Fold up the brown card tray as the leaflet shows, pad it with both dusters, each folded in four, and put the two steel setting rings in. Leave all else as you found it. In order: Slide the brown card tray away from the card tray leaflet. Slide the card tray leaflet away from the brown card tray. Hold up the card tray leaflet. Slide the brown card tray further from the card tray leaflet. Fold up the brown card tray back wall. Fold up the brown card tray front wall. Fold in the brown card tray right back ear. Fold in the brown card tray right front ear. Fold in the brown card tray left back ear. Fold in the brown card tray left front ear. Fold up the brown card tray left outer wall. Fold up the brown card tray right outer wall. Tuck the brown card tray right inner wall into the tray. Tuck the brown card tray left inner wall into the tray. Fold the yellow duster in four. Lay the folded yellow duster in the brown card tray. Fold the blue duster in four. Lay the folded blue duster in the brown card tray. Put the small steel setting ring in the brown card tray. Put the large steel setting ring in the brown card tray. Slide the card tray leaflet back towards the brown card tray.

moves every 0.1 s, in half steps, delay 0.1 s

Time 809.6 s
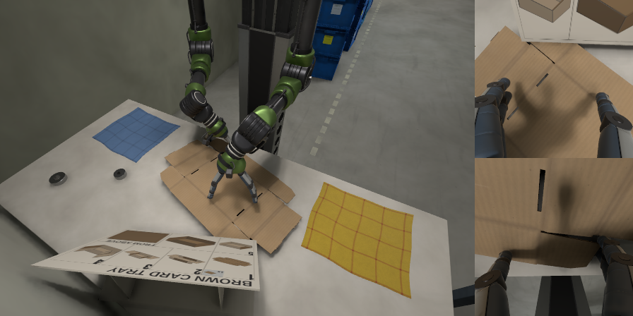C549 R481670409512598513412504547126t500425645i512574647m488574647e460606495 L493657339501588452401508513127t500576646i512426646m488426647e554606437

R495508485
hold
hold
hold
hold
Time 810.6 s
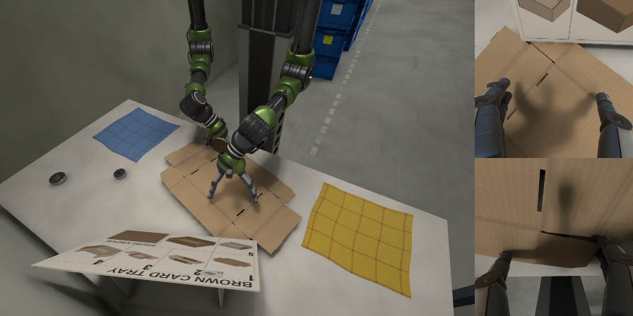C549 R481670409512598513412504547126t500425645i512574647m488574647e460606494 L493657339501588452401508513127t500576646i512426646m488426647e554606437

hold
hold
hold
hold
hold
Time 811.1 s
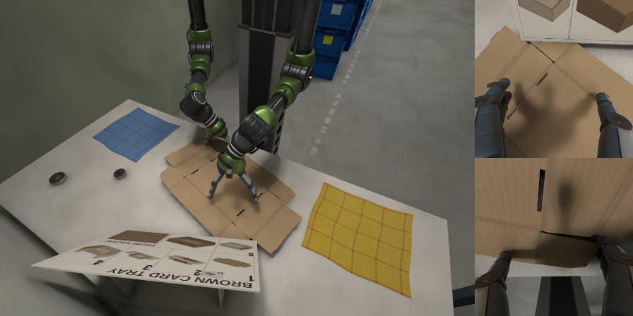C549 R481670408512598513412504547126t500425645i512574647m488574647e460606494 L493657339501588452401508513127t500576646i512426646m488426647e554606437

hold
hold
hold
hold
hold
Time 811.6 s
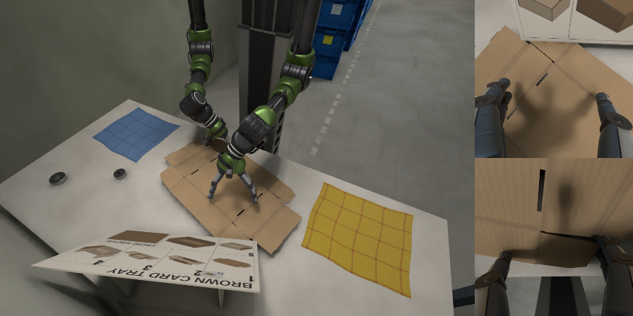C549 R481670408512598513412504547126t500425645i512574647m488574647e460606494 L493657339501588452401508513127t500576646i512426646m488426647e554606437

hold
hold
hold
hold
Ri500485505
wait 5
Ri500485504
Rt500501501
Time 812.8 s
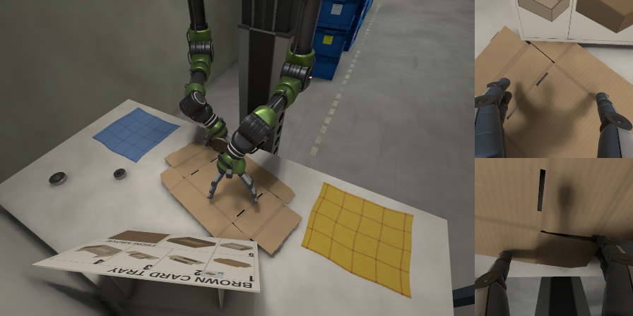C549 R481670408512598513412504547126t500425645i512574647m488574647e460606494 L493657339501588452401508513127t500576646i512426646m488426647e554606437

hold
hold
hold
L496504493499510498500
Ri500485505 L494508489501518497500
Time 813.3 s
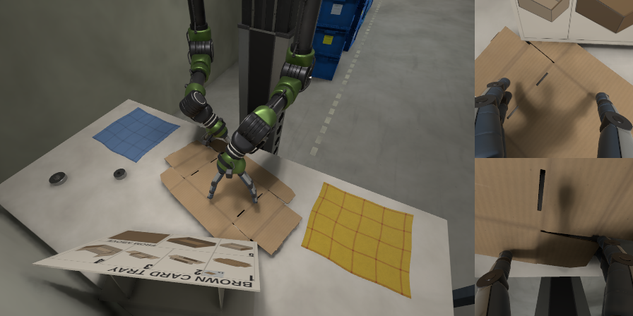C549 R481671408512598513412504547126t500425646i512574646m488574647e460606494 L493657339501588452401508513127t500576646i512426646m488426647e553606437

L493512485501524497500
Rt500501500 L493512485503526497500
L493512485501526497500
L492512488503526497500
Ri500485505 L494512489501524497500
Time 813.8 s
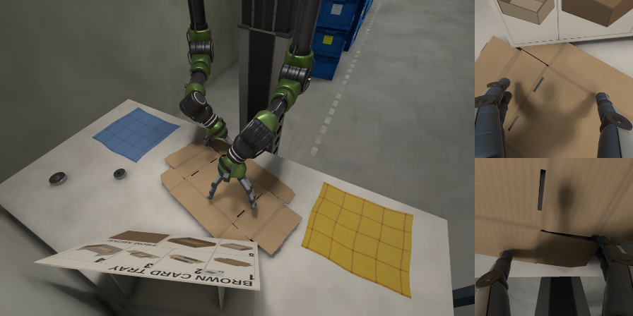C549 R481671408512598513412504547126t500426646i512574647m488574647e460606494 L492659337494588453405510531127t500576646i512426646m488426647e551606433

L495512491503526497500
L496512493503526497500
Rt500500499 L498512492503524497500
L498512494502516499500
L499514498
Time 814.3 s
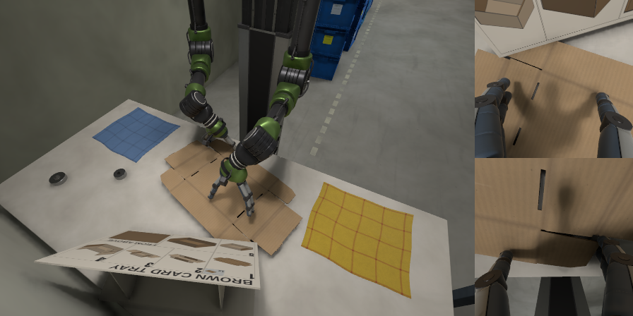C549 R481670408512598513412504547126t500426646i512574647m488574647e460606494 L491661335488589456412511547127t500576646i512426646m488426647e549606429

Rt500499500 L497512499
L497512499
Ri500486504 L497512499
L499514498
L499514498
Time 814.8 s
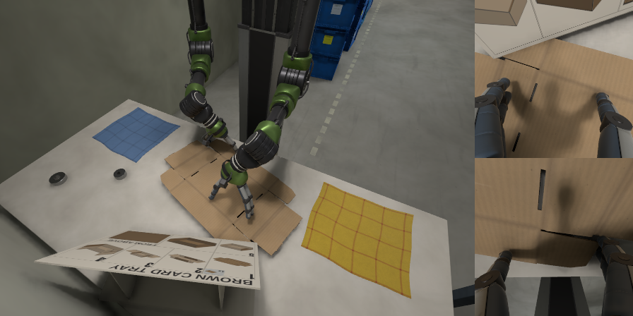C549 R481671408512598513412504547126t500425645i512574647m488574647e460606494 L491664335486589457414510550127t500576646i512426646m488426647e549606428

L499514498
L499514498
L499514498t500499500
L499516498
L499518498
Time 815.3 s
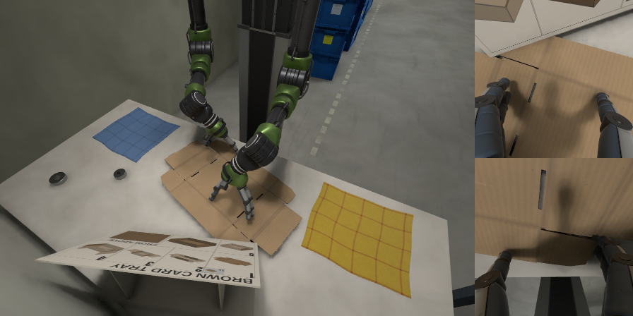C549 R481671408512598513412504547126t500425645i512574647m488574647e460606494 L491666335485589457414510550127t500576645i512426646m488426647e549606428

L499518498
L499516498
hold
Ri500486505
L497504497t500498500
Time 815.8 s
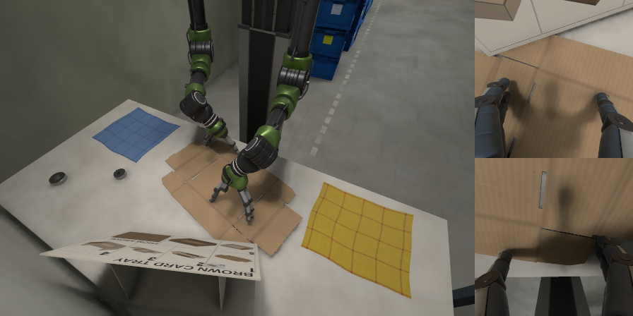C549 R481671408512598513412504547126t500425645i512574647m488574647e460606494 L491669335486589457414510550127t500575645i512426646m488426647e549606428

Lt500499500
hold
L499502498
Ri500486504 Lt500500501
hold
hold
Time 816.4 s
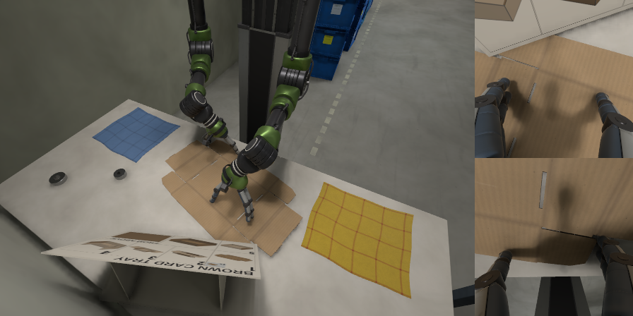C549 R481671408512598513412504547126t500425645i512574647m488574647e460606494 L491669335486589457414510550127t500575646i512426646m488426647e549606428

hold
hold
Ri500487504
Lt500500499
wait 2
Lt500501500
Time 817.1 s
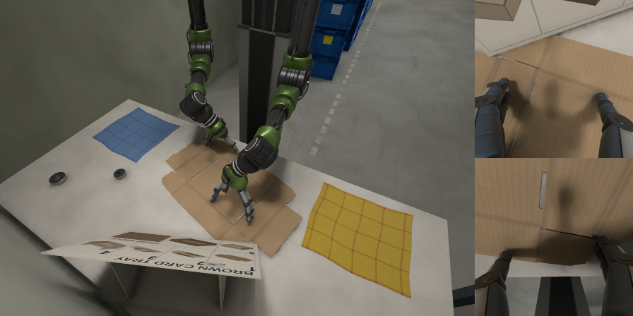C549 R481671408512598513412504547126t500425645i512574647m488574647e460606494 L491669335486589457414510550127t500575645i512426646m488426647e549606428

hold
hold
hold
hold
Lt500499500
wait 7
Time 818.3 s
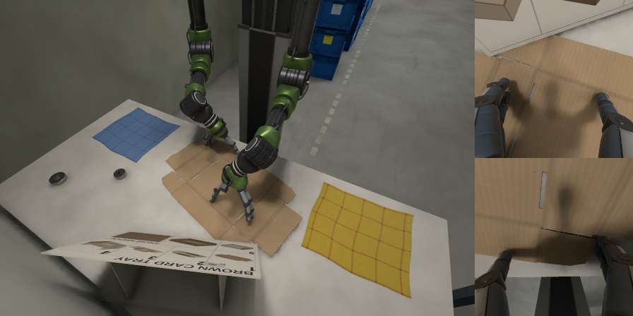C549 R481671408512598513412504547126t500425645i512574647m488574647e460606494 L491669335486589457414510550127t500575645i512426646m488426647e549606428

hold
hold
Lt500500501
hold
hold
hold
Lt500499500
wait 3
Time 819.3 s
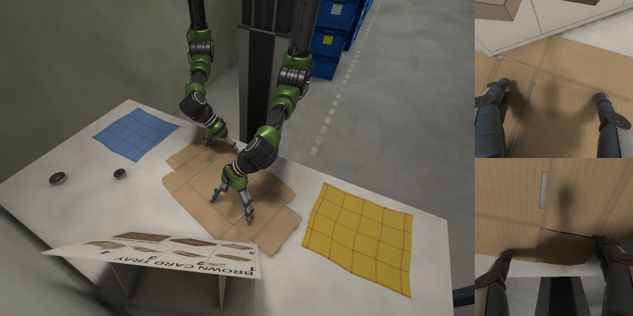C549 R481671408512598513412504547126t500425645i512574647m488574647e460606494 L491669335486589457414510550127t500575646i512426646m488426647e549606428

hold
hold
Lt500500499
hold
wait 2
R496508487 L497502497
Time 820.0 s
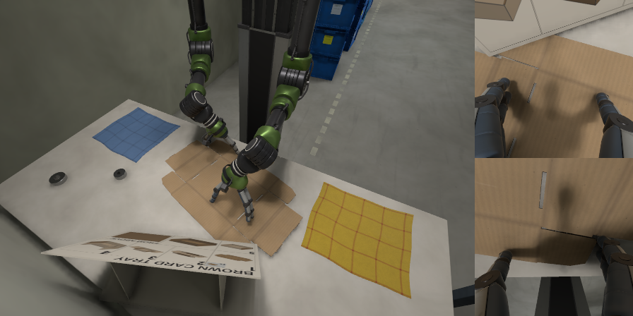C549 R481671408512598513412504547126t500425645i512574646m488574647e460606494 L491669335486589457414510550127t500575645i512426646m488426647e549606428

Lt500499501
Ri500487505
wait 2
R494508487
hold
L499504498
Ri500486504
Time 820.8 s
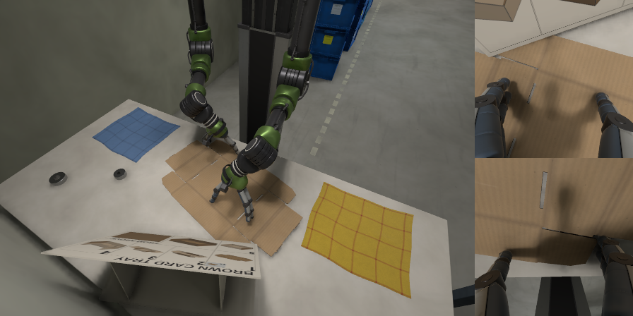C549 R481671408511598513412504547126t500425645i512575647m488574647e460606494 L491669335486589457414510550127t500575645i512426646m488426647e549606427

R494508487
hold
hold
hold
hold
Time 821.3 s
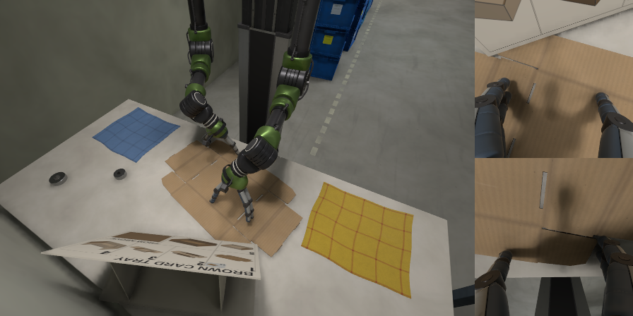C549 R481671408511598513412504547126t500425645i512574646m488574647e460606494 L491669335486589457414510550127t500575645i512426646m488426647e549606428

Lt500500501
hold
R494508487 L497504499
Ri500485504
Lt500500499
hold
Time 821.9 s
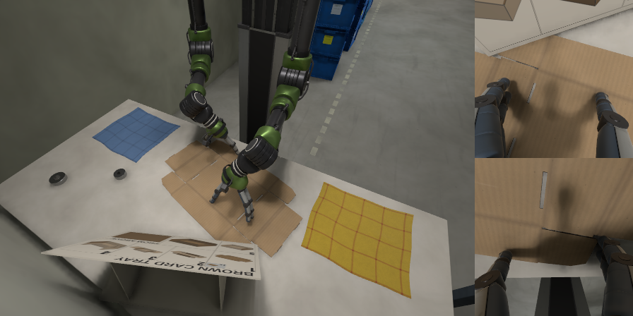C549 R481671408511598513412504547126t500425645i512574646m488574647e460606494 L491669335485589457414510550127t500575646i512426646m488426647e549606427

hold
Ri500485505
hold
hold
Lt500501500
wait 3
Ri500484506 Lt500501499
hold
hold
L499504498
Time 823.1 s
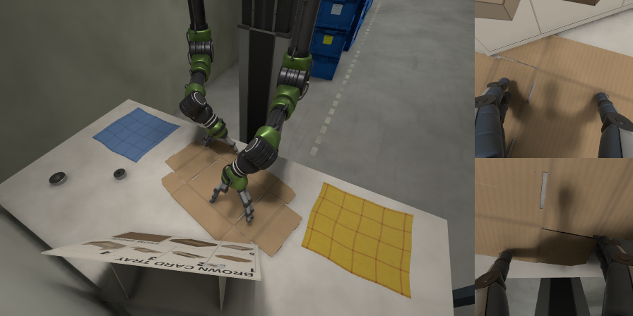C549 R481671408511598513412504547126t500425645i512574647m488574647e460606494 L491669335486589457414510550127t500576645i512426646m488426647e549606427

hold
hold
Ri500483505 L497504499t500499501
hold
hold
R496508487i500483504
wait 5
Ri500483506
Ri500482506 L499506498
hold
hold
hold
hold
Lt500499500
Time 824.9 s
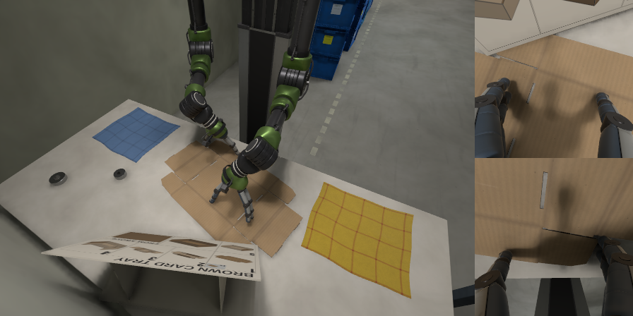C549 R481671407511599513411504546126t500425645i512575646m488574647e460606493 L491669335485589457414509550127t500575645i512426646m488426647e549606427

hold
Ri500481506
hold
hold
hold
L497506499
hold
R494508489
L499506498
hold
R496508489i500481505
Lt500499501
hold
hold
hold
R496508489
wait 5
R496508489
hold
hold
hold
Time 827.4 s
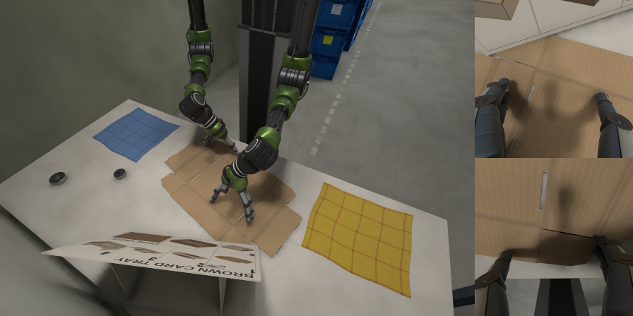C549 R481671407511599513411504546126t500425645i512574647m488574647e460606493 L491669335485589457414509550127t500575645i512426646m488426647e549606427

Lt500499500
hold
hold
hold
R496508489
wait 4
Ri500482506
hold
hold
hold
R496508489i500482505 L500506500499498496500
hold
hold
L497506499
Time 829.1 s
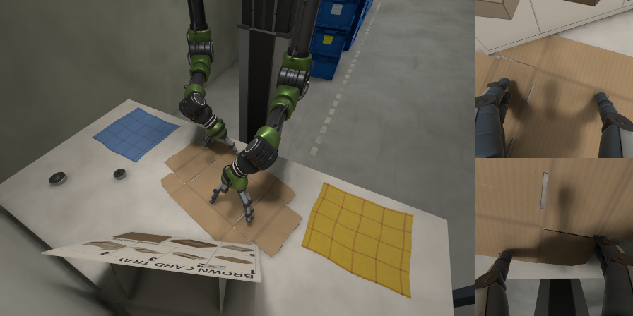C549 R480671407511599513411504546126t500425645i512574647m488574647e460606493 L491669335486589457413510548127t500575645i512426646m488426647e549606427

hold
hold
hold
Ri500482505
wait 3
R496508489
hold
Ri500482504
hold
hold
Ri500482505
hold
Ri500482506
R496508489
Lt500500501
hold
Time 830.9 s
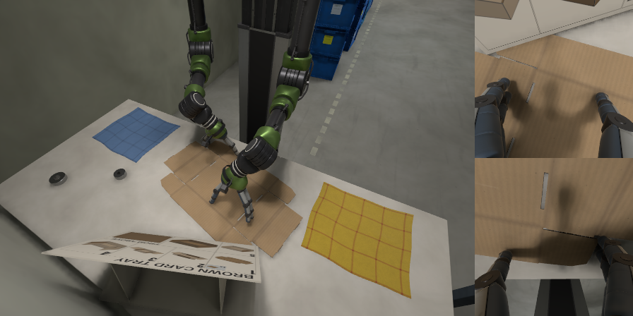C549 R480671407511599513411504546126t500425645i512574646m488574647e460606493 L491669335486589457413509549127t500575645i512426646m488426647e549606427

hold
hold
Ri500481506 Lt500500499
hold
hold
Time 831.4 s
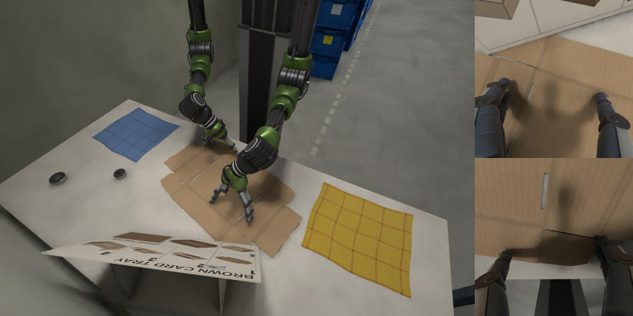C549 R480671407511599513411504546126t500425645i512574647m488574647e460606492 L491669335486589457413509549127t500575646i512426646m488426647e549606427

hold
hold
hold
hold
L500506500499500498500t500501500
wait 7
R496508489
hold
hold
hold
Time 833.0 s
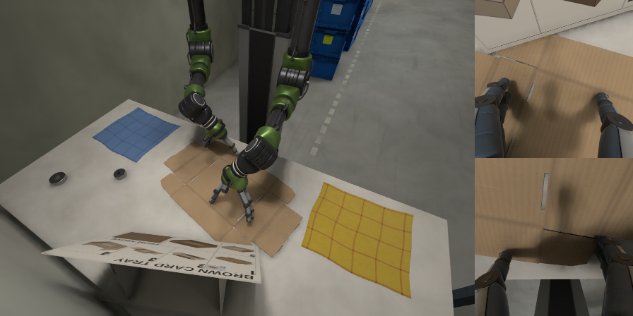C549 R480671406511599513411504546126t500425645i512574647m488574647e460606492 L491669335486589457413509548127t500575646i512426646m488426647e549606428

hold
Ri500480506
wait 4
Lt500500499
Lt500499500
Ri500480505 L498506501
hold
hold
Lt500501500
hold
hold
R496508489i500480506
hold
hold
hold
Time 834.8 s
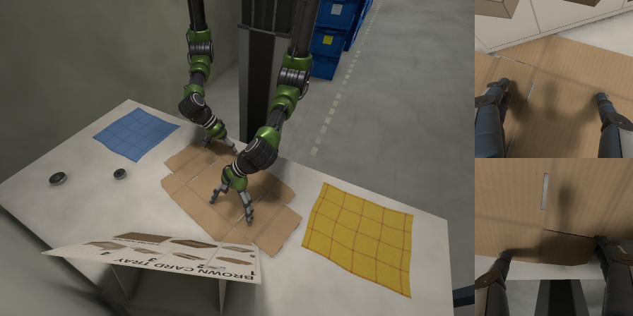C549 R480671406511599513411504546126t500425645i512574646m488574647e460606492 L491669335486589457413509548127t500575645i512426646m488426647e549606428

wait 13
R496510489i500479506
hold
hold
L498506501501500496500
hold
hold
hold
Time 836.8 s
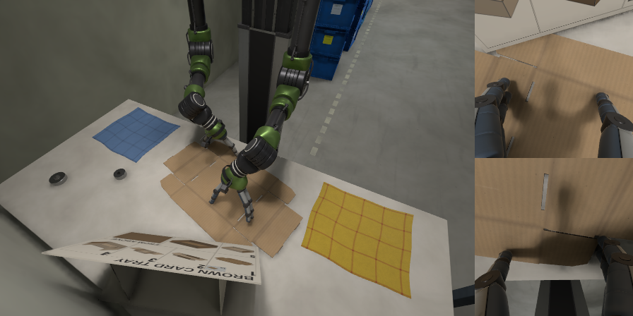C549 R480671406511599513411504546126t500425645i512574646m488574647e460606492 L491669335486589457413509548127t500575646i512426646m488426647e549606427

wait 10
Ri500478507
hold
hold
hold
hold
Ri500478506
hold
R496510489i500478505
hold
hold
hold
L500506500499500498500
hold
hold
hold
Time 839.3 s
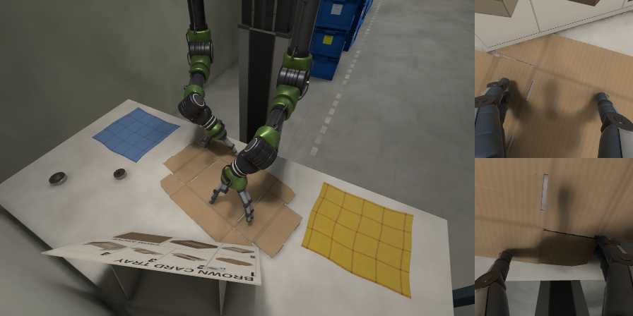C549 R480671406511599513411503546126t500425645i512574646m488574647e460606492 L491669335486589457412509547127t500575645i512426646m488426647e549606428

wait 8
Ri500478506
Lt500499500
hold
hold
hold
hold
hold
R497510490
hold
Lt500500501
hold
hold
hold
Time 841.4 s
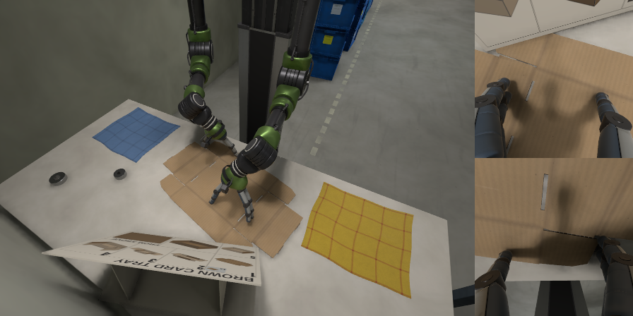C549 R480671405511599513411503546126t500425645i512574646m488574647e460606491 L491669335486589457412509547127t500575646i512426646m488426647e549606428

hold
Lt500500499
hold
R497510490
hold
Ri500478507
hold
R497510490
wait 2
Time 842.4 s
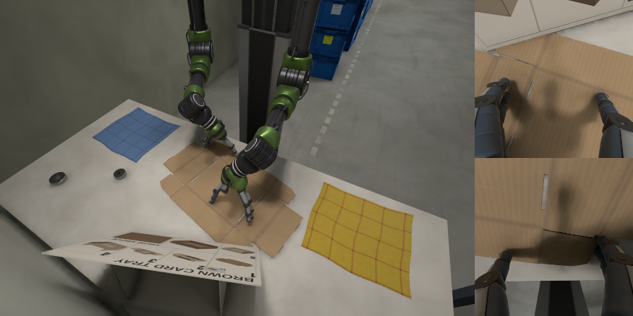C549 R480671405511599513411503546126t500425645i512574647m488574647e460606491 L491669335486589457412509547127t500575645i512426646m488426647e549606428

R497510490i500479506 Lt500500501
Ri500479505
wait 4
Lt500500499
R497510490
hold
